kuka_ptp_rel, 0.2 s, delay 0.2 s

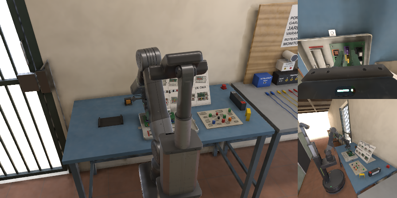R joints -11 34 97 0 48 100, 501 22 871, 0 0 -100, 100 1 0, 24. Torso joints 410. Base. Camera -721 185 1771, 84 -12 -53, -16 -99 -3

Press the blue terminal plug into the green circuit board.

PTP_REL {A1 6.00, A2 -1.91, A3 1.26, A4 -0.05, A5 0.70, A6 -5.47}
